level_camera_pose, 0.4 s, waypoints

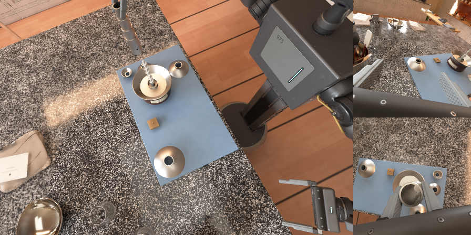R -260 476 597, -33 88 -33, -70 1 71, 37. L 289 626 -75, -92 38 10, 8 -7 99, 110. Camera 1031, -8 94 32, 100 8 0
R435619399467588467430501571037 L572657231408538510508493599110

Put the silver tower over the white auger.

R443616385468588466427500569026 L572656231408538510508493599110
